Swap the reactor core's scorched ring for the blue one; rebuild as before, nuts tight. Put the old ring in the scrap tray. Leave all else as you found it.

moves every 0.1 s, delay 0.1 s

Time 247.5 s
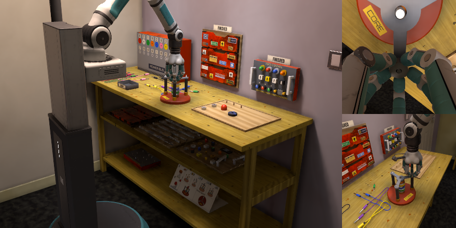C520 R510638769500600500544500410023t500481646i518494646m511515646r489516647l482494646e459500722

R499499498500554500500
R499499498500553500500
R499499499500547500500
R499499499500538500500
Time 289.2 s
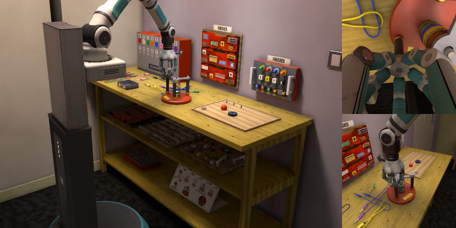C520 R500637798500600500463500407027t500479647i520494647m511518647r488518647l481494647e455507736

R499498498500465500500t500496499i503499499m503502499r498503499l497499499
R500499499500454500500t500495500i507497500m504504500r497505500l493498500
R500499499501448500500m504505500
R500499498500447500500i503499500m502502500l496499500
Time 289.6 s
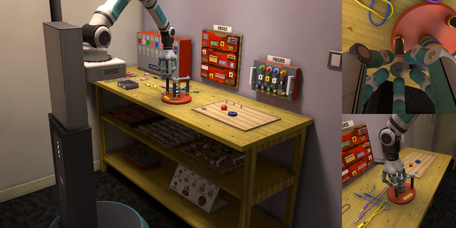C520 R500637798500600500518500402034t500474646i524492647m514520646r485520647l476493646e455507736

R500499498500448500500l499499501
R500499499500448500500m500500501
R500499499500447500500
R500499498500447500500
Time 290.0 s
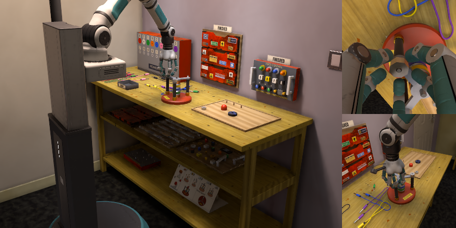C520 R500637798500600500581500442038t500473647i526492647m516522647r484522647l474492647e455507736

R499499498500448501500
R499499498500448501500
R500499499500447500500
R500499499500447500500
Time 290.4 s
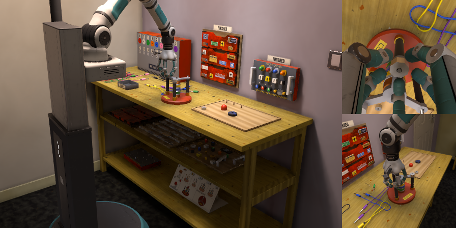C520 R500637798500600500599500515038t500473647i526492646m516522647r484522647l474491647e455507736

R499499499500448500500
R499499498500448500500
R500498498500447500500
R500498499500447500500
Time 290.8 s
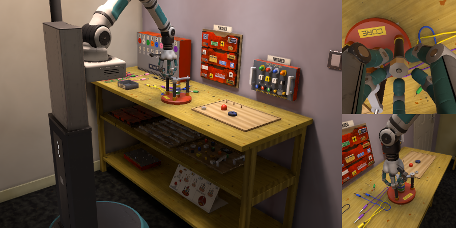C520 R499637798500600500560500580038t500473647i526492646m516522647r484522647l474491647e455507736

R500499499500448500500
R500499499500448500500
R500499498500447500500
R499499498500447500500
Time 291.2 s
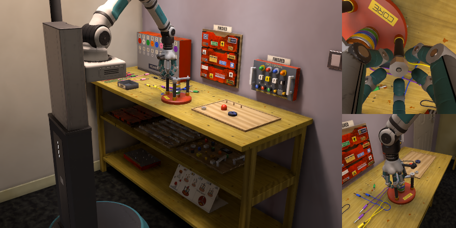C520 R500637798500600499487501599038t500473647i526492646m516522647r484522647l474491647e455507736

R499499498500448500500
R500499499500449500500
R500499499500458500500
R500499499500470500500
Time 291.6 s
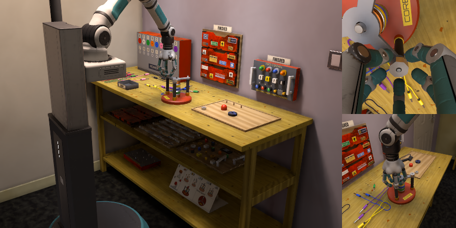C520 R500637798500600499423501563038t500473647i526492646m516522647r484522647l474491647e455507736

R499499498501484500500
hold
R500498498500499500500
hold
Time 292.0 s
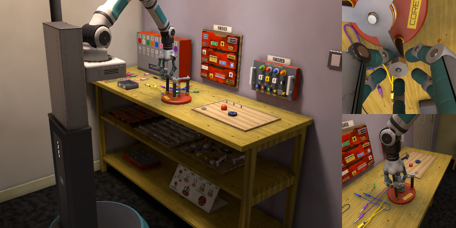C520 R500637798500600500411500546038t500473647i526492646m516522647r484522647l474491647e455507736

hold
R499500499t500502500i499500500m499498500r501498500l503501500
R499500499500501500500t500505500i495501500m497495500r503495500l506502500
Rt500505500m497495500
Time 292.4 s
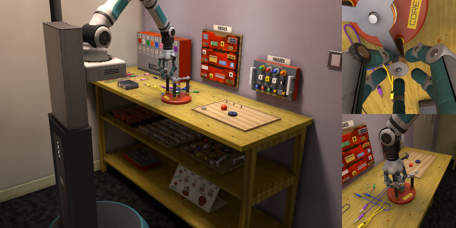C520 R500637798500600500411500546036t500474647i525492647m515521647r485521647l475492647e455507736

R500500498500502500500t500506500i495502500m496495500r504495500l506502500
R500500498500511500500t500505500i495502500m496495500r504495500l506502500
R500499499501523500500t500501500i495502500m496495500r504495500l506502500
R499499499501537500500t500502499i498501499m498498498r502497498l503501498
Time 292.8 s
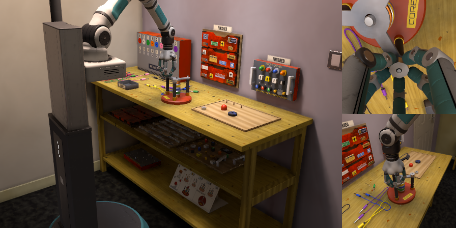C520 R500637798500600499417500556025t500480648i520493647m512516648r488517648l481494648e455507736

R499500498500548500500t500506497i494502496m495494495r504493495l507502495
R500500498500553500500t500508496i492503495m494493494r505492494l509503494
R500499498500555500500m495493496
R499498498500555500500t500506497l509502496
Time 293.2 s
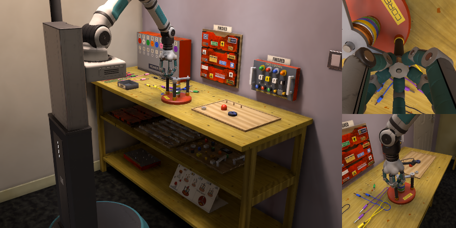C520 R500638798500600500473500596023t500480647i519493646m511515647r488516647l482494647e455507736

R499499499500555500500
R499499499500555500500r505492496
R499498498501555500500
R499499498501555500500
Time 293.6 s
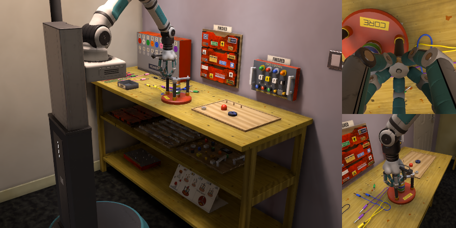C520 R500638798500600499551500586023t500480647i519493646m511515647r488516647l481494647e455507736

R499499499500555500500
R499499499500554500500
R499499499500554500500
R499499499501555500500
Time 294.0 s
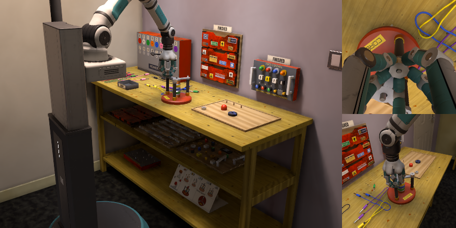C520 R500638798500600500597500523023t500481647i519493646m512515647r488516647l482495647e455507736

R500499499501555500500
R500499499500554500500i494504497m494494496l510500496
R499499499500552500500
R499499499501543500500i494506497m492495496r503491496l510498496
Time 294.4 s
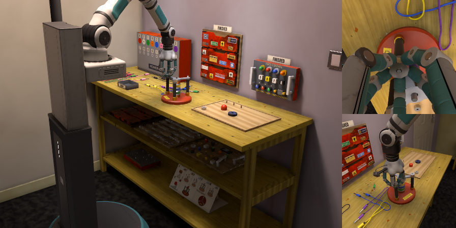C520 R500638798500600499585500447023t500481646i519492646m513514647r490517647l481496647e455507736

R500499499501533500500
R500499499500519500500i494507497m490496496l511495496
R500499499500507500500
Rm489498496r501491496
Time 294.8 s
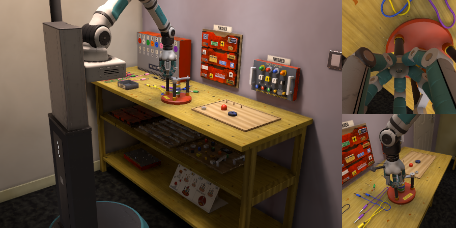C520 R500638798500600500558500418022t500481646i519494646m514513647r490516647l481497647e455507736

hold
Rt500507497i492504496m487497495r503490495l514494494
Rt500512494i485506491m482490490r507484491l521495490
R499499499500502500500t500518490i477508485m478484484r512478485l528497483
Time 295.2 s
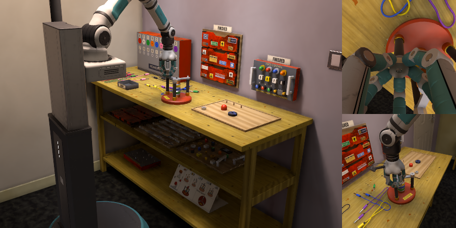C520 R500638798500600500558500418022t500481646i519495646m513514647r490516647l481497647e455507736

R499499499500507500500l529498483
R499498499500513500500m478485484l529497483
R499498499500516500500
R499498499501516500500
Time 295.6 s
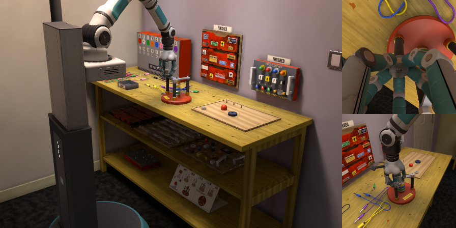C520 R500638798500600500548500412021t500481646i518495646m513513646r490514646l482496647e455507736

R499498499501511500500m477486483l529496483
hold
hold
R499498500500507499500m476487484l529494483
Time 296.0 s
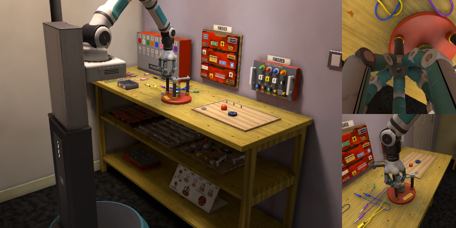C520 R500638798500600500537500407020t500481646i518495646m513513646r490514646l482496647e455507736

R499499500500512499500
R499499500500513500500
R500499500500512500500i477507486m475487484l529493483
R500499500500508500500
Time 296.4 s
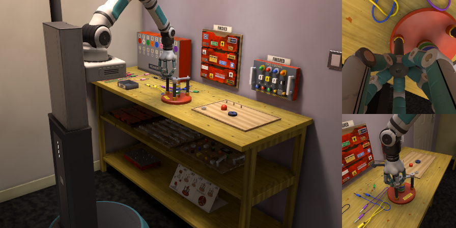C520 R500638798500600500524500403020t500481646i518495646m513513646r490514646l482496647e455507736

R499498500500504500500
Rm475488483l530492482
hold
Rt500514493i482505490m482488488r509484490l524497487
Rt500505498i494502497m493496497r503494497l508499497
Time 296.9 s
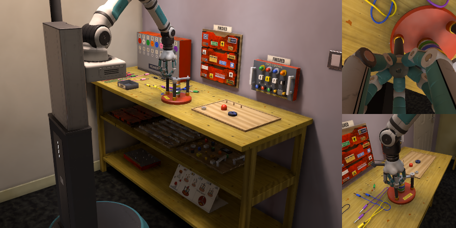C520 R500638798500600500520500402021t500481647i518494646m513513646r490515646l482496647e455507736

Rt500499500i501500500m500501500r499500500l499500500
Rr499500500
Rt500499500m499501500r499500500
Ri500499499m499501499l500498499
Rt500497500i502499500m500502499r498501499l498497500
R500499498t500494500i506497500m502506499r495505499l494495500
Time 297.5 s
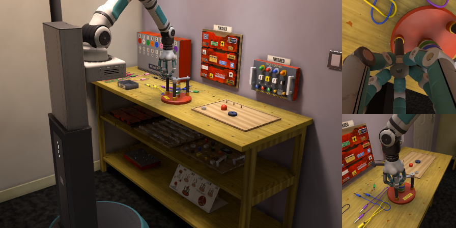C520 R500638798500600500519500402026t500479647i520494646m515515647r489517647l479497647e455507736

Rm502507500r495505499l494496500
Ri503498500m501506500l496498500
Rm500502500r499501500l499499500
hold
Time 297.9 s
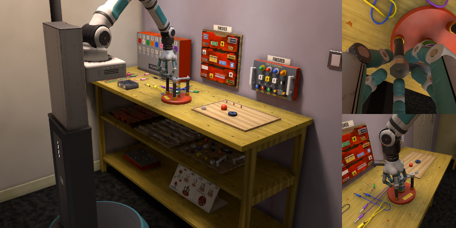C520 R500638798500600500519500402037t500474647i525492646m516521646r484522646l474492647e455507736

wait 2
R499498499
hold
R500498499
R500498498
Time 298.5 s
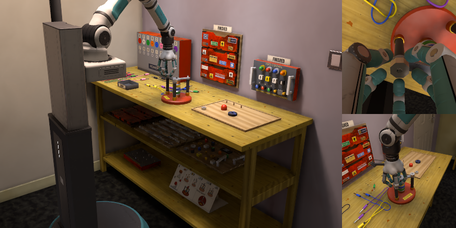C520 R499638798500600500519500402038t500473647i525491646m516522646r484522646l474492647e455507736

hold
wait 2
R500493499
R500486499
R501482497501498500500
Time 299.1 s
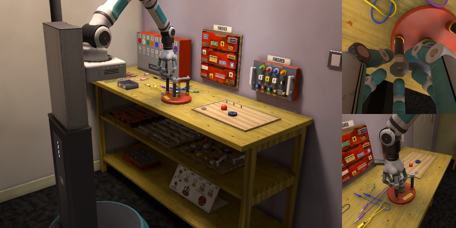C520 R500637798500600500519500402038t500473647i525491646m516522646r484522646l474492647e454507736

R503482494500494500500
R510485487500486500500
R518489478500478500500
R528492467500469500500
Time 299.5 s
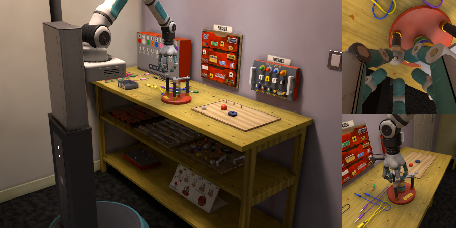C520 R501630796500600500529500404038t500473647i525491646m516522646r484522646l474492647e454503732

R535495458500463500500
R539496455500461500500
R540497454500460500500
R539499454500460500500
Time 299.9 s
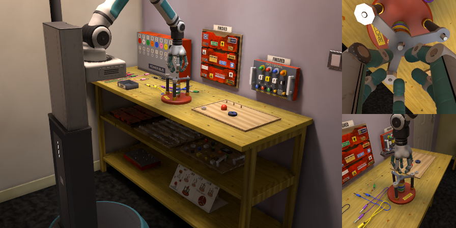C520 R516627780500600500572500430038t500473647i525491646m516522646r484522646l474492647e459501724

R539500454500460500500
R537504455500460499500
R536508457499459499500
R534513461499457499500
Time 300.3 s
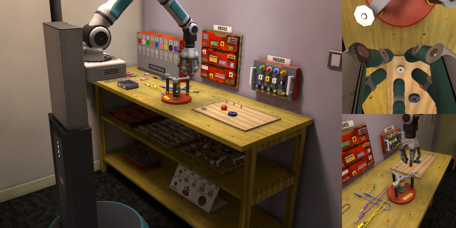C520 R532628761499600501598501481038t500473647i525491646m516522646r484522646l474492647e466501716

R531519464500456500500
R527526467500455500500
R523535472500453499500
R518542478500453499500
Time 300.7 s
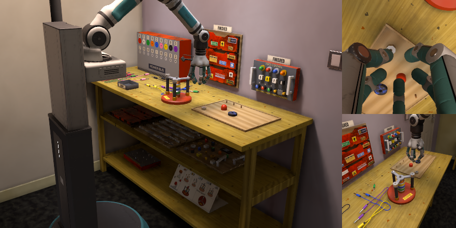C520 R546636746499600500590501544038t500473647i525491646m516522646r484522646l474492647e476508711

R511542486500460499500
R505537492500469499500
R501526497500479499500
R499516498500487500500
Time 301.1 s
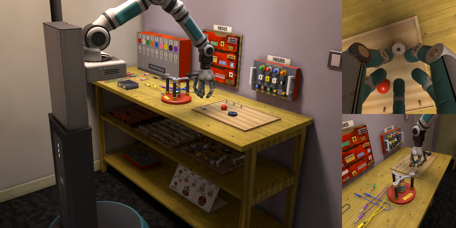C520 R551654739500600500551500586038t500473647i525491646m516522646r484522646l474492647e485519711

R499507499
hold
R500499500500500499500
hold
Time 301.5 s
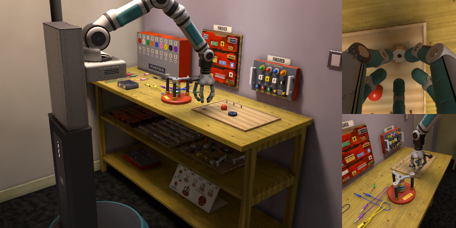C520 R551659739499600500540500592038t500473647i525491646m516522646r484522646l474492647e487522711

hold
hold
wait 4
R499506500
R499513501
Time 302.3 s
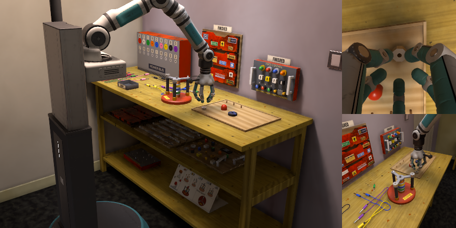C520 R551659739500600500540500592038t500473647i525491646m516522646r484522646l474492647e487522712

R499520501
R500521500
R499519499
R499513499
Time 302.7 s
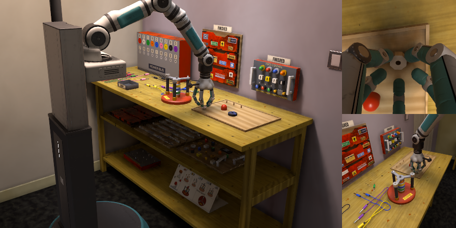C520 R551666740500600500540500592038t500473647i525491646m516522646r484522646l474492647e489527713

R499506499
hold
hold
hold
Rt500504500i498501501m498498501r501498501l504501500
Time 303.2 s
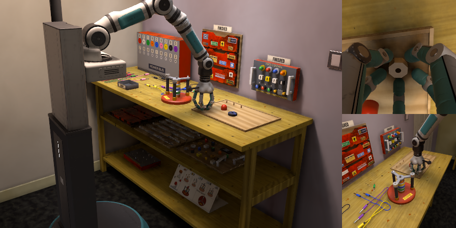C520 R551670740500600500540500592038t500473647i525491646m516522646r484522646l474492647e490530713

Rt500506500i496502501m497497501r502497501l505501500
Ri496502500m497496500r503496500l505501500
Rt500506500i494502500m496495500r504495500l505502500
Rt500505500i494502500m496495500r504495500l505502500
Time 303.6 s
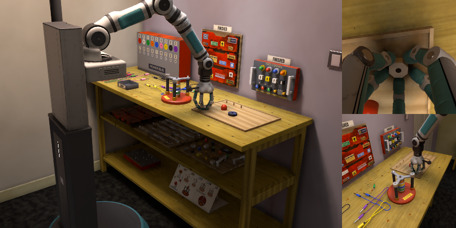C520 R551670740500600500540500592029t500479647i522493647m513519647r486519647l479493647e490530713

Rt500506500i494502500m497495500r503496500l506502500
R499500499t500502499i498501499m498497499r502498499l502501499
Rt500506496i492502495m495493495r505493495l508503495
Rt500510494i487504492m491488492r508488492l513504492
Rt500512494i484505491m489485490r510486491l516505491
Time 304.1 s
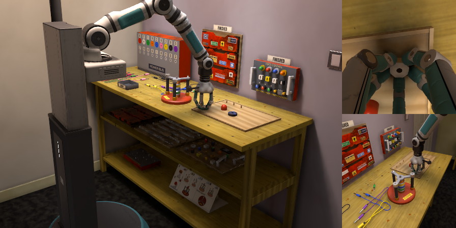C520 R551670740500600500540500592024t500482647i519494647m512517648r488517647l481494647e490530713

Rm490486491
Rt500511494
Ri485504492l515506492
R500500499m489487491
R500497499
R500492499
R499485499500497500500
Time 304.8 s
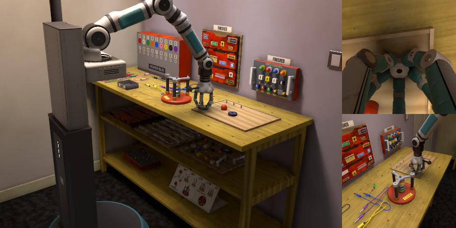C520 R551670739500600500540500592022t500482646i518495647m512516647r488516647l482494647e490530713

R499478500500492500500
R499469501500483500500
R499460501500473500500
R498450504500462500500
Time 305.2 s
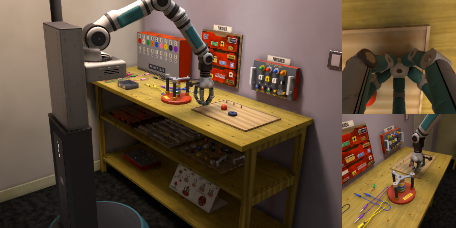C520 R551661740500600500528500596022t500482646i518495647m512516647r488516647l482494647e487524712

R496442509500454500500
R492441516499448501500
R490445522499446501500
R487454530500445500500
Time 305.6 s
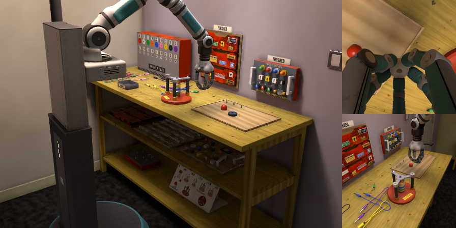C520 R550638744500600500465500594022t500482646i518495647m512516647r488516647l482494647e478510711

R484464539500444500500i485503492l514507491
R480476548500446501500
R477487554500450501500
R476496556500453500500
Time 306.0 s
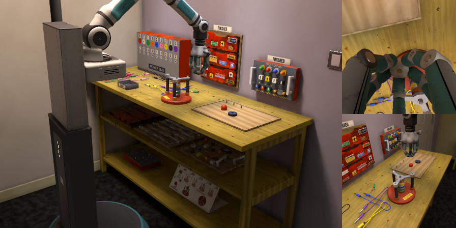C520 R543623760500600499408500539022t500483646i518494647m512516647r489516647l482494646e470505716

R476500556501455500500
R478503551501459500500
R482505541501464500500
R488507528501473500500
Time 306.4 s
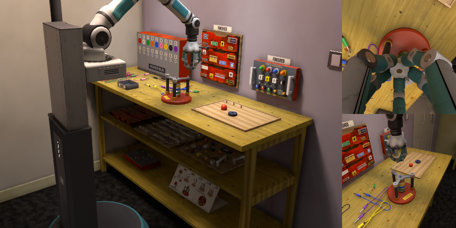C520 R533623784500600499403500474022t500483646i518494647m512516647r489516647l482494646e467509726

R494508514501483500500
R497507504500491500500
hold
R500499498501500500500m488487490r510486491l514506492
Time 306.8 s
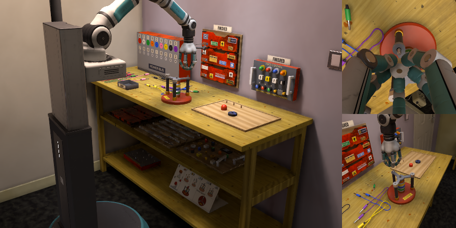C520 R530626793500600499415500447022t500483646i518494647m512516647r489516647l482494646e466512731

hold
hold
R500506499
R501513499
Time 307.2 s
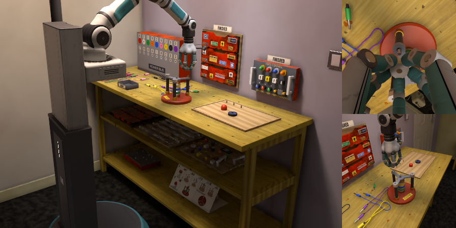C520 R530626793500600500415500447022t500483646i518494647m512516647r489516647l482494646e466512731

R501516499
R501514499
R500511499
R500508498
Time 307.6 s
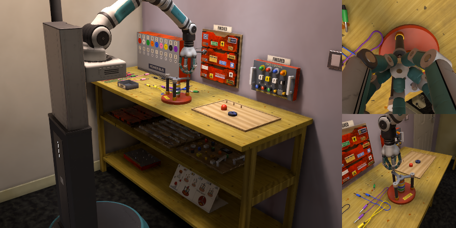C520 R531632793500600500415500447022t500483646i518494647m512516647r489516647l482494646e468515733

R499504498
hold
hold
R499497498
